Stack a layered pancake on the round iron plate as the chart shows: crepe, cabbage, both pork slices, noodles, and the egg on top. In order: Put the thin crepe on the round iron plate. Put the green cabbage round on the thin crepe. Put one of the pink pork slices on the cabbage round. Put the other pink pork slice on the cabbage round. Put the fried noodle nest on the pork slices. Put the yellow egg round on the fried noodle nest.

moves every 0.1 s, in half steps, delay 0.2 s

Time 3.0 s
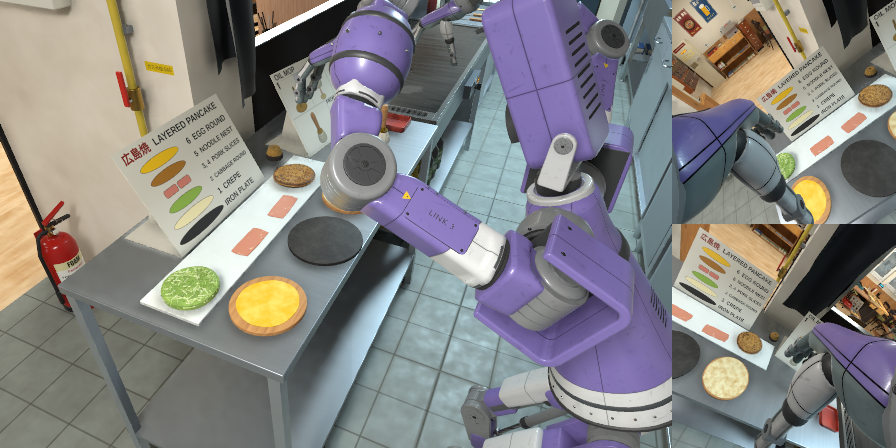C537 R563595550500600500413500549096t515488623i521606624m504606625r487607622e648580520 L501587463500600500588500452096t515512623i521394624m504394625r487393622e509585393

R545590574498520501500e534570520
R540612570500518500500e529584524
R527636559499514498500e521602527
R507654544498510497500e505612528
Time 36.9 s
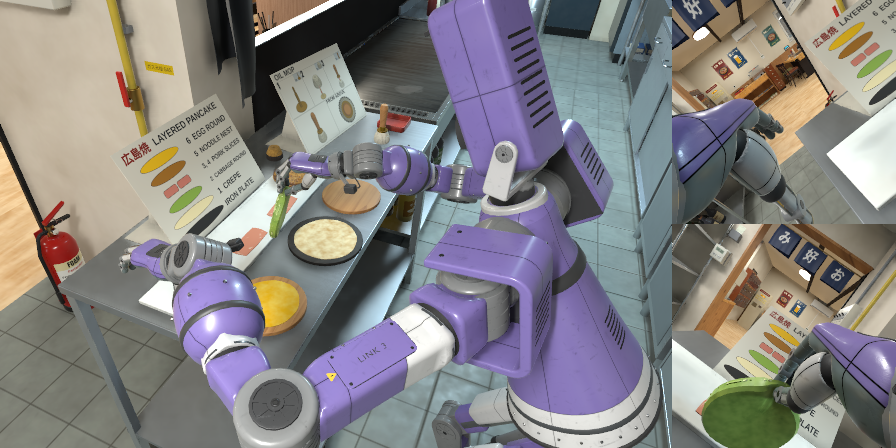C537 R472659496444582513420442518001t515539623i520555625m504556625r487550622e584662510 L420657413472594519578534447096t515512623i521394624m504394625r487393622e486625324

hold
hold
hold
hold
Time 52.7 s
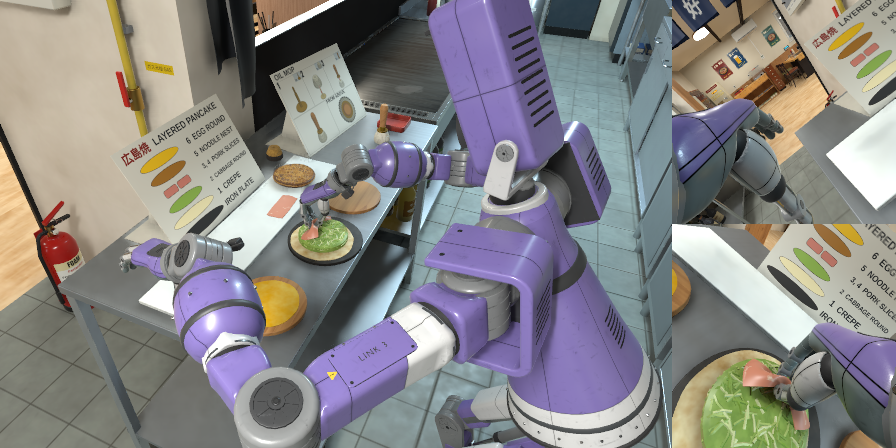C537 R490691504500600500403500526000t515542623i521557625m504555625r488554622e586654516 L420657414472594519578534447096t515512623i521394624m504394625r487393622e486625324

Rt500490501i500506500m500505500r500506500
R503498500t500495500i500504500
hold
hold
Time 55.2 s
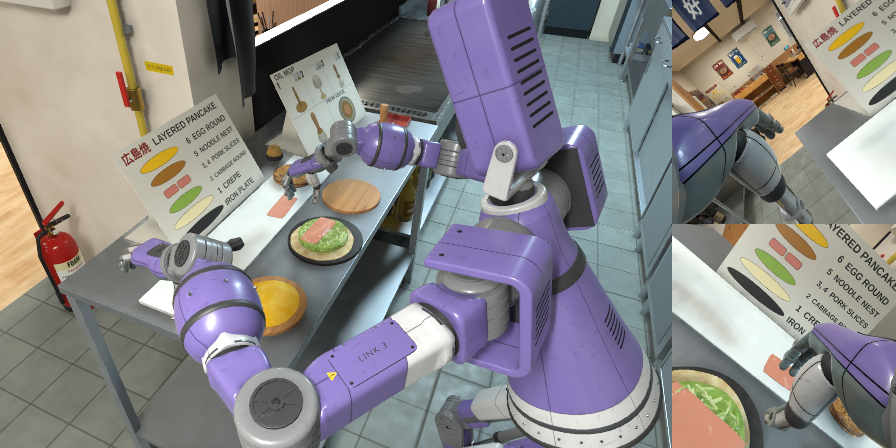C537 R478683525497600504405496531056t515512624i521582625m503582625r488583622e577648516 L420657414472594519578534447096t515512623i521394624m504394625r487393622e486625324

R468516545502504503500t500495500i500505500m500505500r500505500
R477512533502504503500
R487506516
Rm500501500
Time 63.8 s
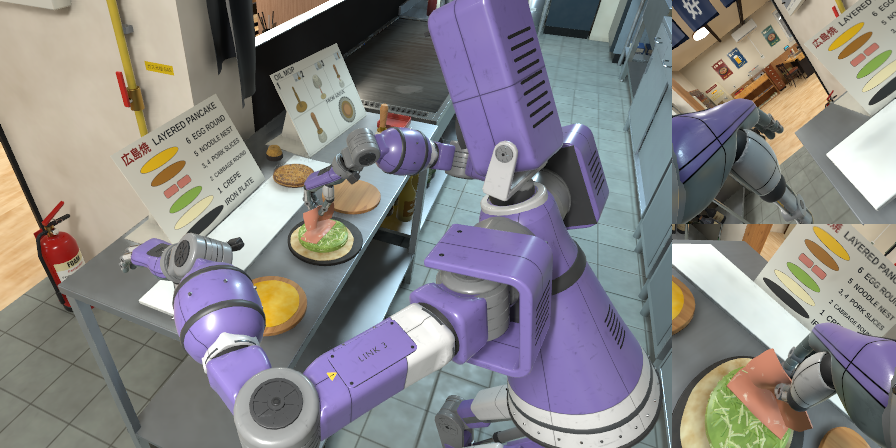C537 R493680503500600500403500526000t515543622i521556625m504555624r488552622e587649518 L420657414472594519578534447096t515512623i521394624m504394625r487393622e486625324

hold
hold
hold
hold
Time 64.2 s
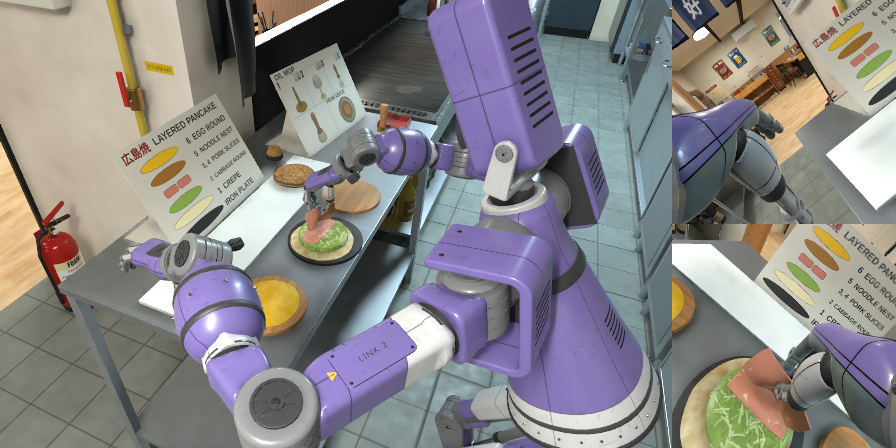C537 R493680503500600500403500526000t515543622i521556625m504555624r488552622e587649518 L420657414472594519578534447096t515512623i521394624m504394625r487393622e486625324

hold
hold
hold
hold
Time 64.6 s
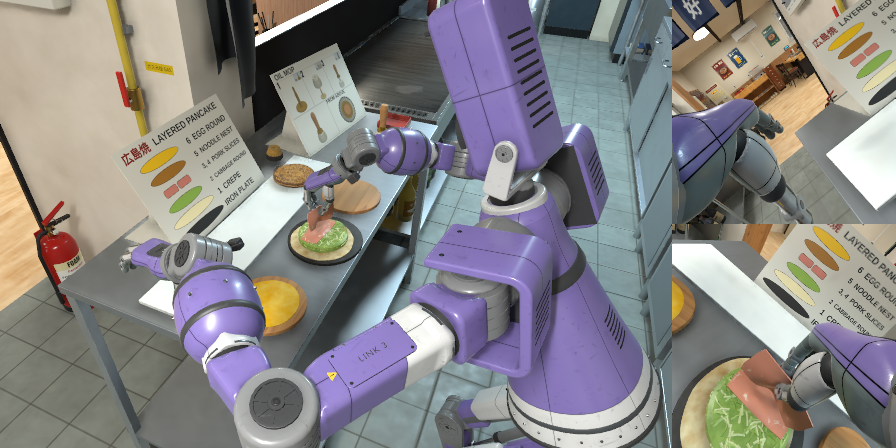C537 R493680503500600500403500526000t515543622i521556625m504555624r488552622e587649518 L420657414472594519578534447096t515512623i521394624m504394625r487393622e486625324

hold
hold
hold
hold
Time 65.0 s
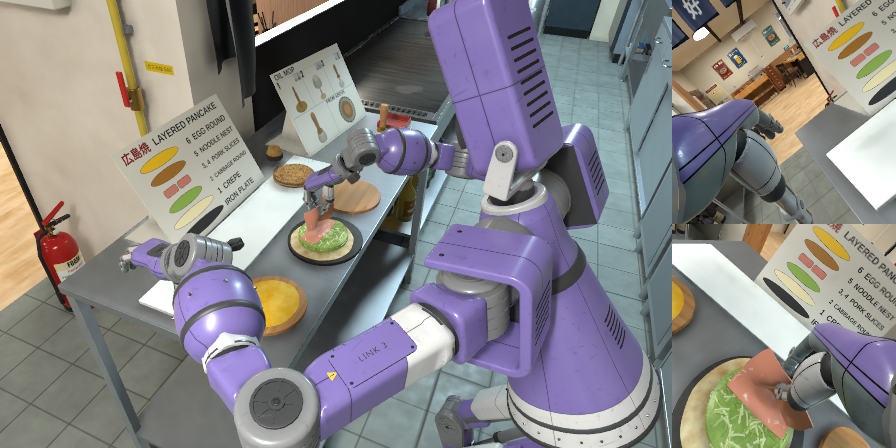C537 R493680503500600500403500526000t515543622i521556624m504555624r488552622e587649518 L420657414472594519578534447096t515512623i521394624m504394625r487393622e486625324

hold
hold
hold
hold
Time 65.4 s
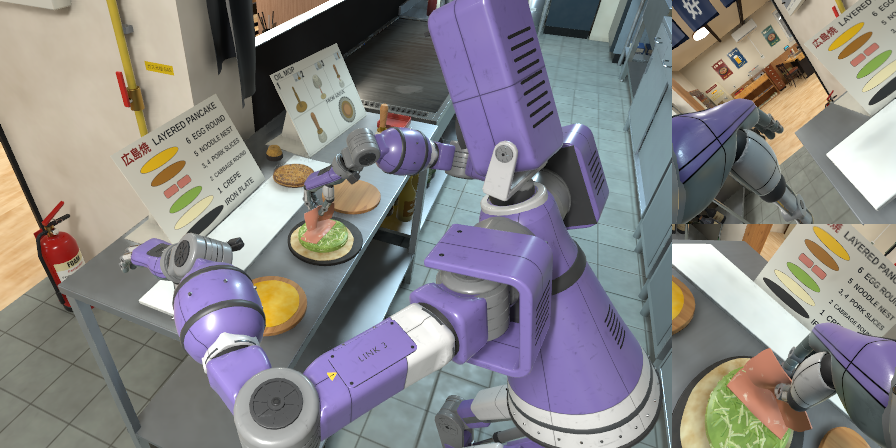C537 R493680503500600500403500526000t515543622i521556624m504555624r488552622e587649518 L420657414472594519578534447096t515512623i521394624m504394625r487393622e486625324

hold
hold
hold
hold
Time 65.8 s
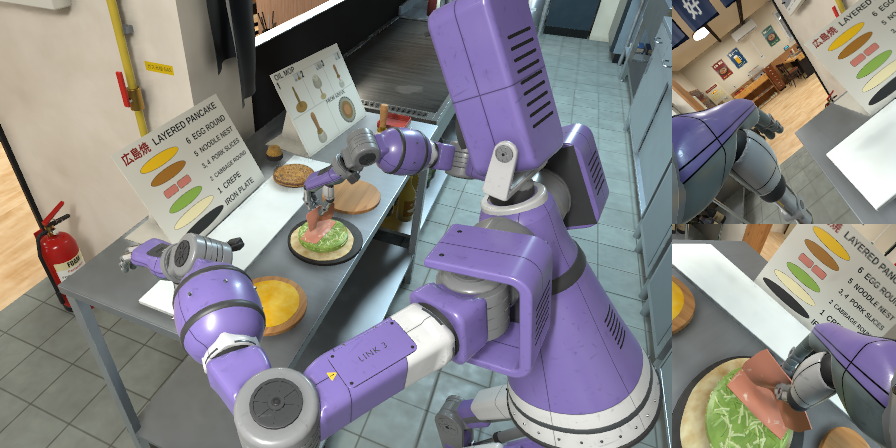C537 R493680503500600500403500526000t515543622i521556624m504555624r488552622e587649518 L420657414472594519578534447096t515512623i521394624m504394625r487393622e486625324

hold
hold
hold
hold
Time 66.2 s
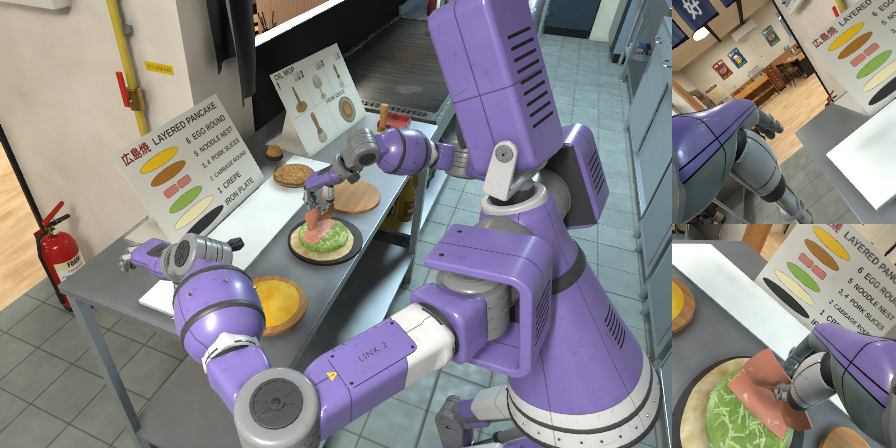C537 R493680503500600500403500526000t515543622i521556624m504555624r488552622e587649518 L420657414472594519578534447096t515512623i521394624m504394625r487393622e486625324

R506512498
R513524494
R517530493
R519528492
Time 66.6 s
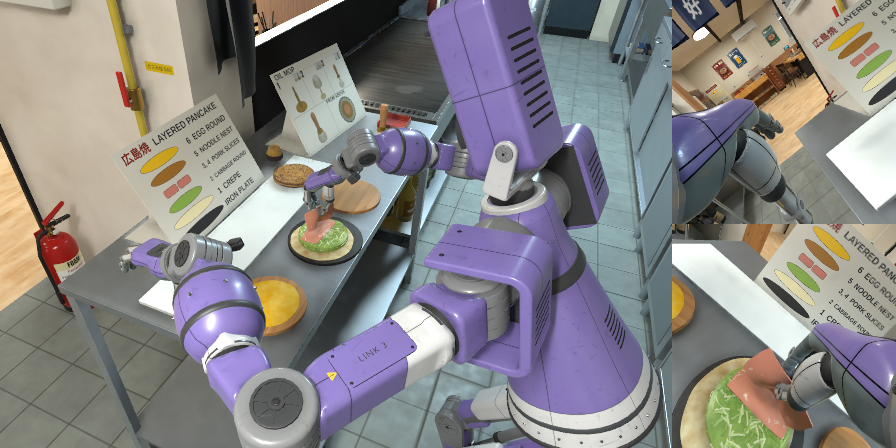C537 R493681502500600500403500526000t515543622i521556624m504555624r488552622e587649518 L420657414472594519578534447096t515512623i521394624m504394625r487393622e486625324

R519526492
R519524492
R519522492
R519518492
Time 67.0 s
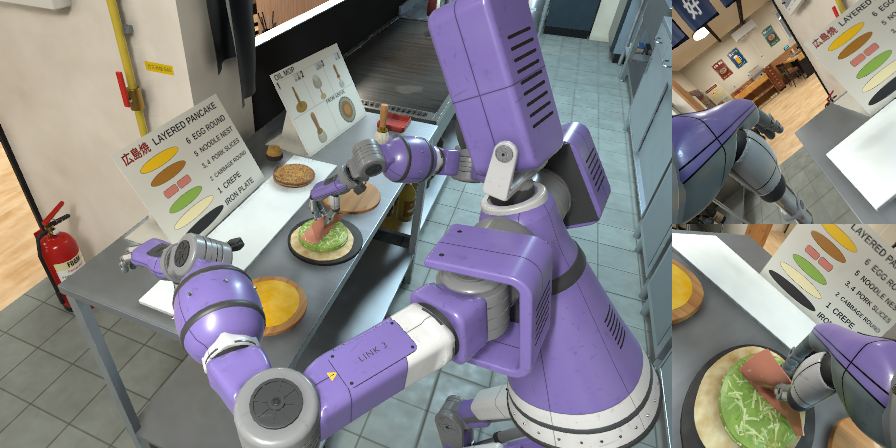C537 R497686501500600500403500526000t515543622i521556624m504555624r488552622e591652518 L420657414472594519578534447096t515512623i521394624m504394625r487393622e486625324

R516516491
R513512494
R508506497t501503499i500496499m501499500r500502500
R504502499t501496501i500501500m500503501r500506500
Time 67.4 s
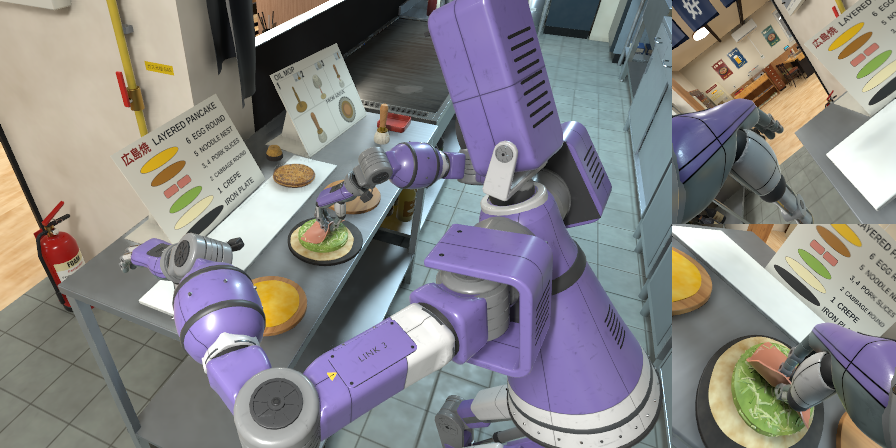C537 R501691499500600500403500526000t515543622i521556624m504555624r488552622e595654518 L420657414472594519578534447096t515512623i521394624m504394625r487393622e486625324

R503500498t500491502i500504501m500504501r500508500
R503498498t500491502i500504501m500505501r500507500
Rt500491502i500506501m500505501r500506500
R502498499t500495500i500503500m500503500e502492503
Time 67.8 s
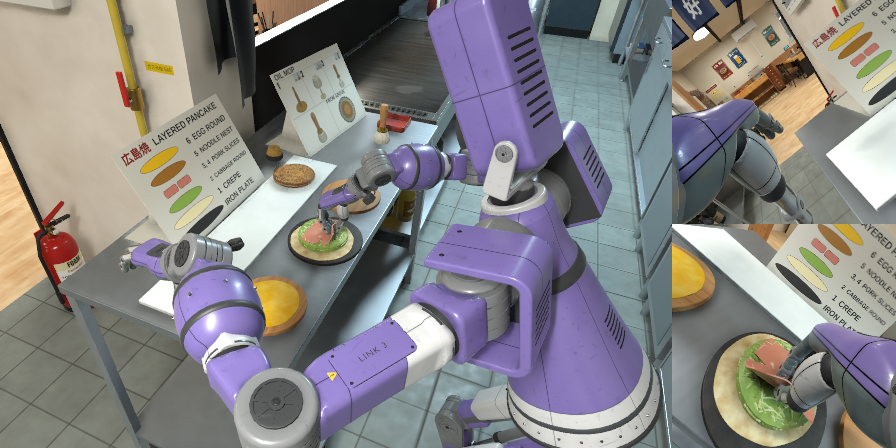C537 R502691498500600500403500526003t515539623i521557625m504558625r488557622e596654518 L420657414472594519578534447096t515512623i521394624m504394625r487393622e486625324

Rt500498500
hold
hold
hold
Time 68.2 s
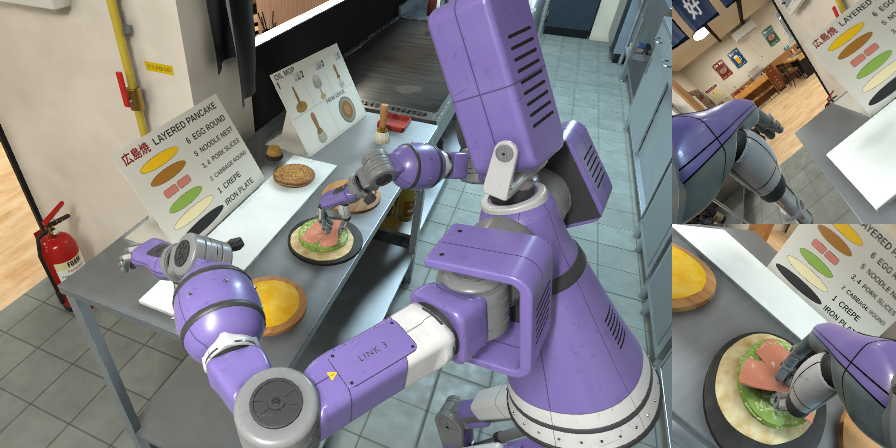C537 R502691498500600500403500526015t515531624i521562625m504562625r488563622e596653518 L420657414472594519578534447096t515512623i521394624m504394625r487393622e486625324

R504496499t500498500i500503500m500503500r500502500
R508494497
R508494497t500495500i500505500m500505500r500505500
R508494497t500498500i500502500m500502500r500502500
R508494497t500494500i500505500m500505500r500506500
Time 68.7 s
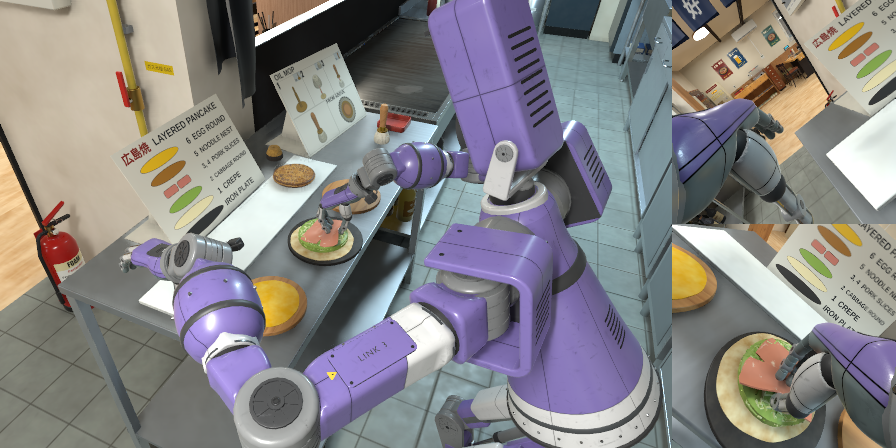C537 R503690498500600500403500526020t515530624i521564625m504565625r488565622e597652519 L420657414472594519578534447096t515512623i521394624m504394625r487393622e486625324

R508492497t500498500i500502500m500502500r500502500
R506484498t500494500i500505500m500505500r500505500
R504472499t500498500i500502500m500502500r500502500
R502460506500502500500t500494500i500506500m500506500r500505500
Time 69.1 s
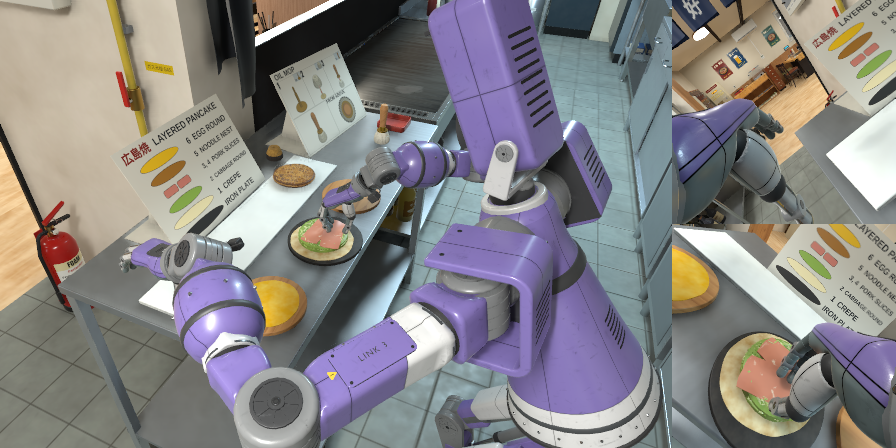C537 R505689497500600500403500526028t515525624i521568625m504569625r488570622e598652519 L420657414472594519578534447096t515512623i521394624m504394625r487393622e486625324

R498458518500504500500t500498500i500502500m500502500r500502500
R490470541500508500500t500494500i500506500m500506500r500506500
R483486563501510502500t500498500i500502500m500502500r500502500
R477494575501512502500t500493500i500506500m500506500r500506500
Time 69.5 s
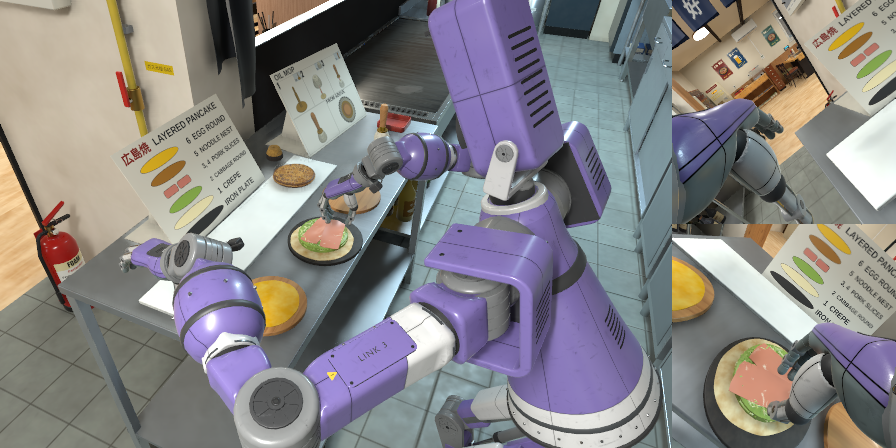C537 R505682499500600500404500527038t515521624i521573625m504574625r488574622e597649520 L420657414472594519578534447096t515512623i521394624m504394625r487393622e486625324

R476496576501514502500t500498500i500502500m500501500r500502500
R474498575501514502500t501493500i500506500m500506500r500507500
R477500575501514502500t501498500i500502500m500502500r500502500
R477500575501514502500t500493500i500507500m500507500r500506500
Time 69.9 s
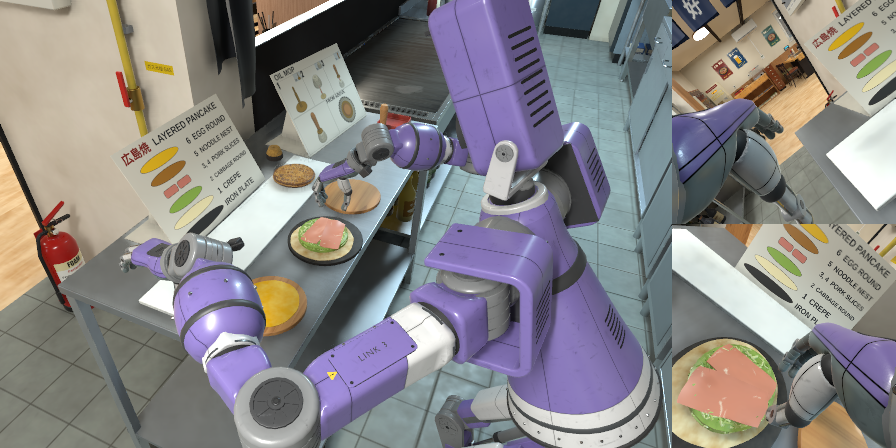C537 R500679515499600500407499537048t514515624i521578625m504578625r488579622e595647521 L420657414472594519578534447096t515512623i521394624m504394625r487393622e486625324

R476500573501514502500t500498500i500502500m500502500r500501500e481490501
R476502573501514502500t500493500i500506500m500506500r500506500
R477504575501514502500t500498500i500502500m500502500r500502500
R477506575501514502500t500493500i500507500m500507500r500507500
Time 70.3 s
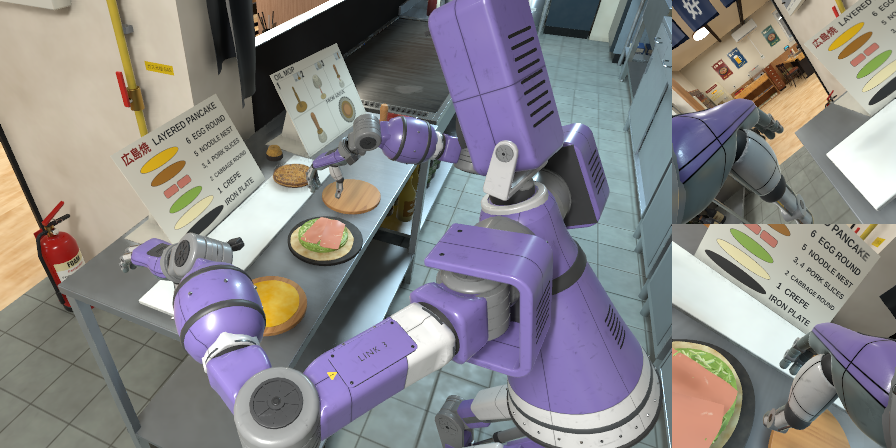C537 R495679531499600501411499546059t515510624i521584626m504584625r488584622e591645521 L420657414472594519578534447096t515512623i521394624m504394625r487393622e486625324

R477506575502514503500t500498500i500502500m500503500r500503500
R476508573502514503500t500493500i500507500m500507500r500507499
R476510573503514500500t500497500i500503500m500503500r500503499
R477510575503512500500t500493500i500507500m500507500r500507500
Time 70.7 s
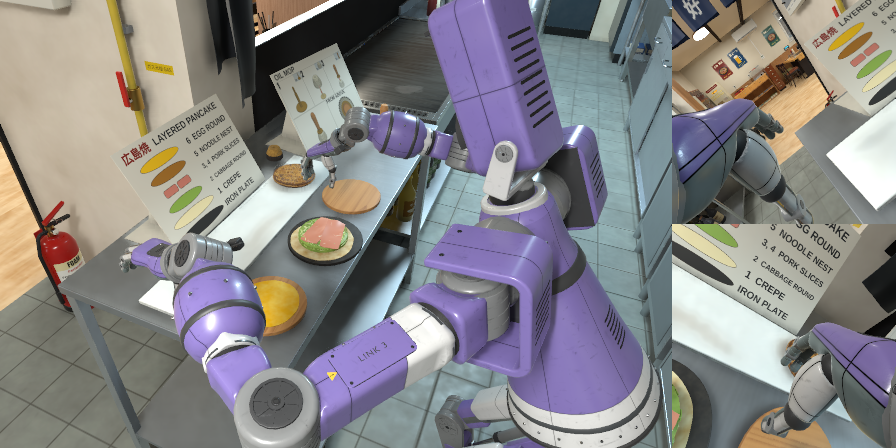C537 R491680545498600501415498553070t515505625i521589626m504589625r487590622e586645520 L420657414472594519578534447096t515512623i521394624m504394625r487393622e486625324

R478510572501512502500t500497500i500503500m500503500r500503500
R481508560502512503500t500494500i500505500m500505500r500505500
R485504545504508502500
R493502525503504500500
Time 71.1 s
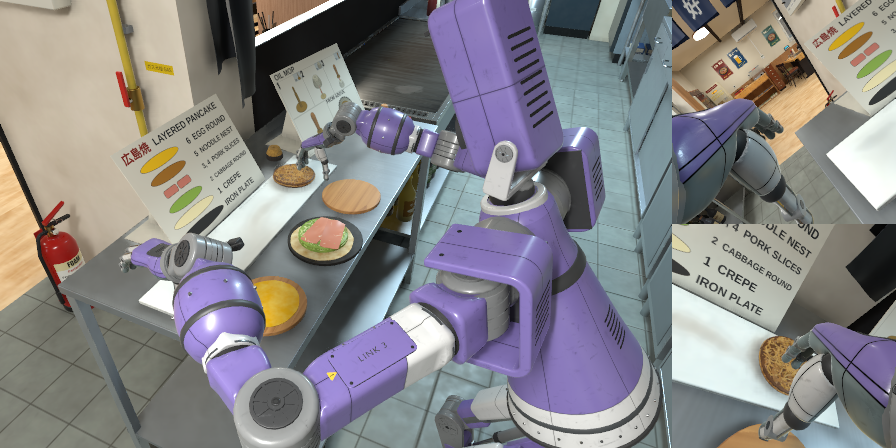C537 R486683562497600501421497562083t515498625i521596626m504596625r487596622e574642516 L420657414472594519578534447096t515512623i521394624m504394625r487393622e486625324

hold
hold
hold
R498520501i500501500m500501500r500501500
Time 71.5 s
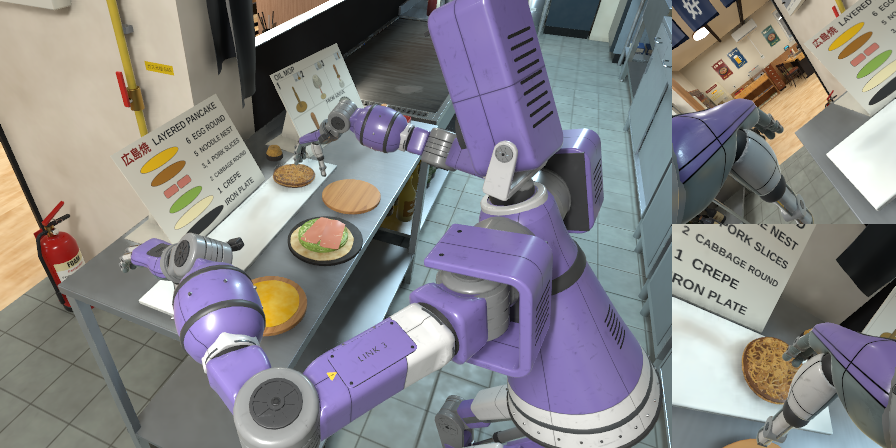C537 R484683566497600502423496564089t515494625i521599626m504598625r487599621e571641515 L420657414472594519578534447096t515512623i521394624m504394625r487393622e486625324

R498538501t500499500i500502500m500502500r500502500
R499548498
R502544499
R502538499
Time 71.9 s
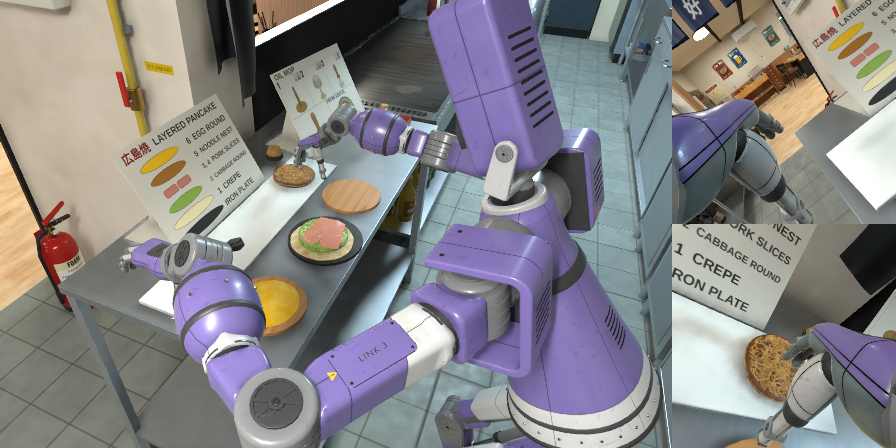C537 R484687567497600502423496564091t515494625i522600626m503599625r487600622e570642515 L420657414472594519578534447096t515512623i521394624m504394625r487393622e486625324

R502530499t500502500i499498500m501498500r500498500
R498516494t500503501m501499500r500495500
R496510488t500507501i500496501m500497500r500495500
R496506483500500500500t500503500i500496500m500496500
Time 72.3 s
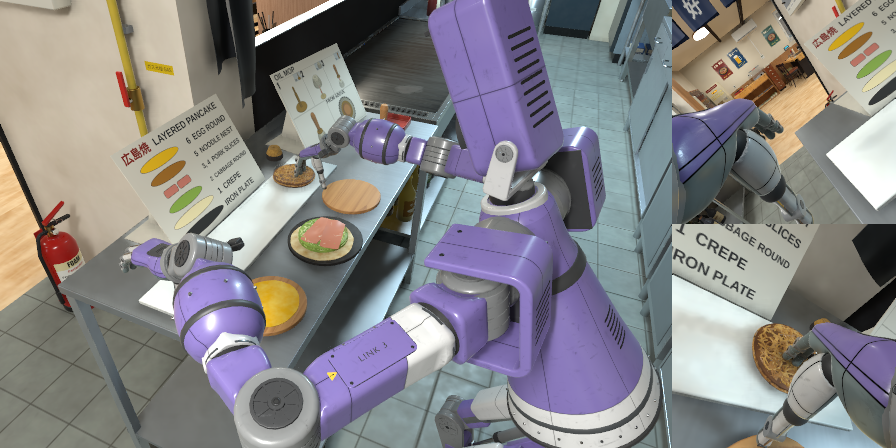C537 R484695566497600503423496564091t515494625i521600626m504600625r487600622e570645513 L420657414472594519578534447096t515512623i521394624m504394625r487393622e486625324

R496504481t500501499m500495500r500497500
R497504482500500500500t500500499i500497500m501494501e511502505
R497504482t500502499i501495500m500494500r500495500e510500503
R497504482500500500500t500504500m500495500
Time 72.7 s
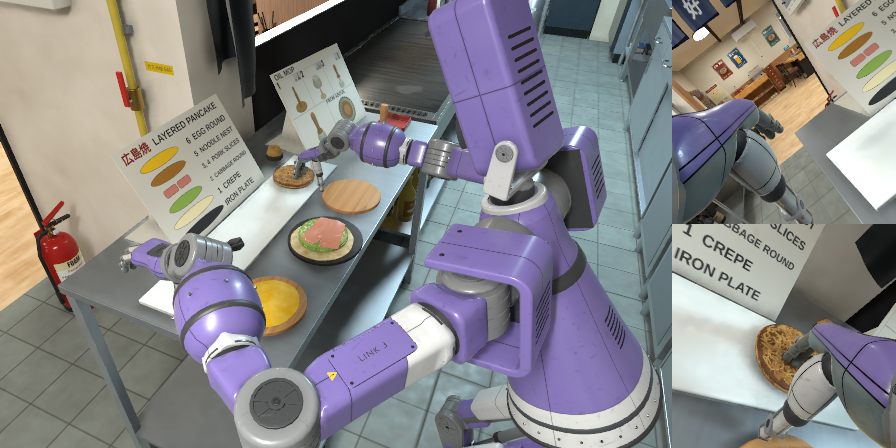C537 R483695564496600503423495564083t515499625i520598625m504597625r487595621e571647513 L420657414472594519578534447096t515512623i521394624m504394625r487393622e486625324

R496504481500500500500t500504500i501495500m500495500r500495500
R497504482501500502500t500505500i500495500m501495500
R497504482i500494500m501495500r500495500
R497504482t500504500i500494500m501495500
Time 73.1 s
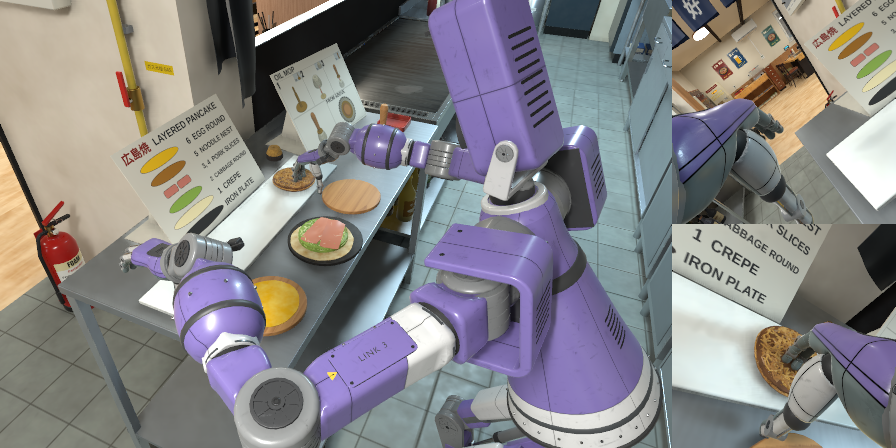C537 R483696560495600504424493564076t515502625i521594625m503592625r487590621e573647514 L420657414472594519578534447096t515512623i521394624m504394625r487393622e486625324

R497504482500500500500t500504500i500494500m500495500r500496500
R498504487502500503500t500504500i500494500m500495500r500498500
R501506492505500507500t500502500i500498500m500499500r500497500
R505508494509500513500t500506500i500495500m500498500r500497500
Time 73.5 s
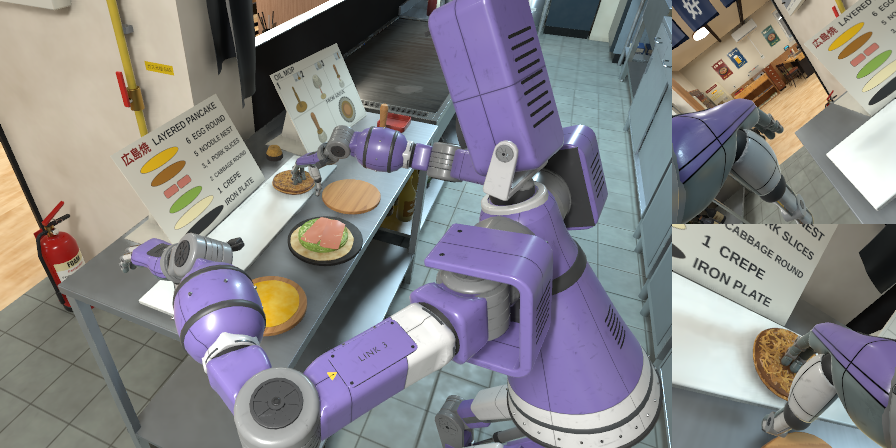C537 R482696557493600506424491564064t515508624i521588625m504586625r488584621e575649514 L420657414472594519578534447096t515512623i521394624m504394625r487393622e486625324

R507510493514498517500t500503500i500495500m500496500r500499500
R507510493514498517500t500503500i500496500m500498500r500497500
R505508494510500515500m500498500r500498500
R505506494508500511500t500503500i500494500m500495500r500497500
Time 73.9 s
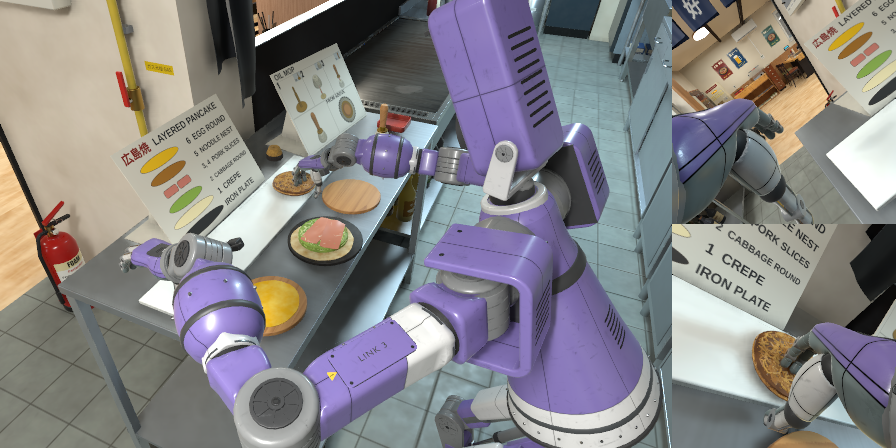C537 R482697556485598513425480563058t515512624i521585625m504585625r488582621e581653515 L420657414472594519578534447096t515512623i521394624m504394625r487393622e486625324

R505504494506500508500t500504500r500496500
R508504494505500507500t500504500
R508504494503500505500t500504500i500495500m501495500r500495500
R508504494505500507500t500504500i500495500
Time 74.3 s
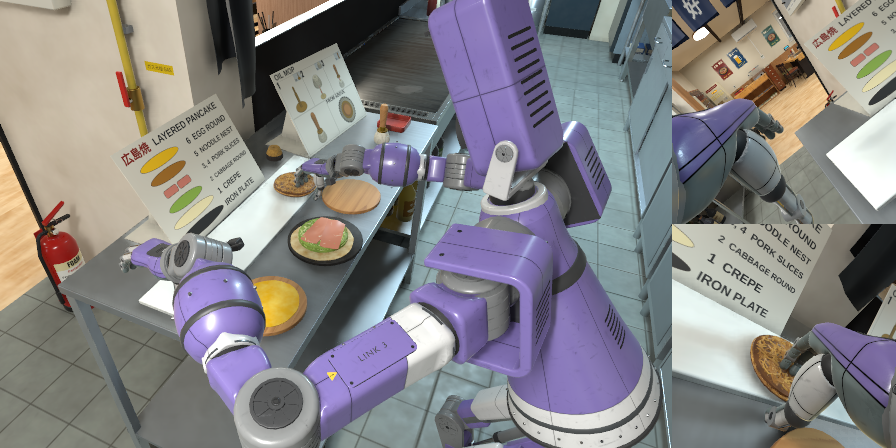C537 R483697555476595520427469561050t515515624i521581625m503581625r488578622e587657515 L420657414472594519578534447096t515512623i521394624m504394625r487393622e486625324

R507504495507500507500t500504500m500495500r500495500
R508504494507500507500t500504500i500495500m500495500r500496500
R508502494506500508500t500504500m500495500r500495500
R507502495508500511500t500504500i500495500m500495500r500496500
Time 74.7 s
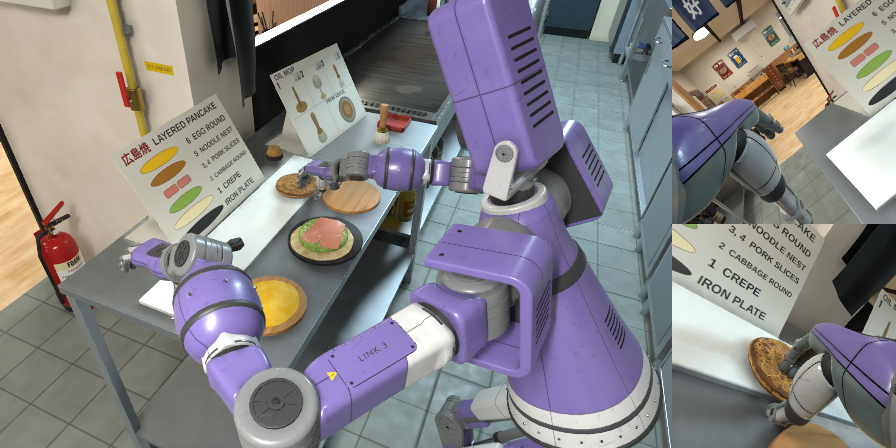C537 R484698554472593524429463559043t515519624i521578625m504577625r488574622e589659514 L420657414472594519578534447096t515512623i521394624m504394625r487393622e486625324

R503500498511500512500t500504500i500495500m500495500r500495500e517512496
R502498499510500510500t500504500i500495500m500495500
R500496500508500511500t500504500i500495500m500495500r500495500
R500494500508500511500t500505500i500495500m500494500
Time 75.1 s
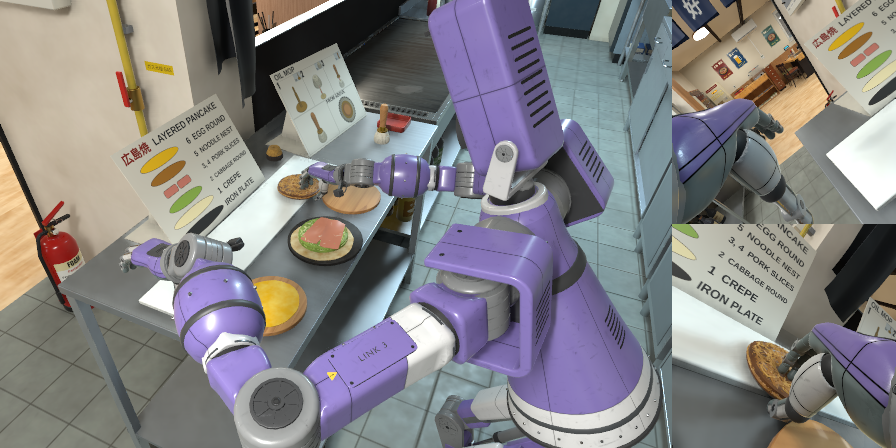C537 R485697553465589529432454557034t515524625i521573625m504572625r488569622e593662513 L420657414472594519578534447096t515512623i521394624m504394625r487393622e486625324

R498492501508500511500t500505500i500495500m500494500r500495500
R498494501510500510500t500505500i500495500m500494500
R498496501512500514500t500505500i500495500m500494500r500496500
R498498501514500517500t500506500i500495500m500495500r500497500
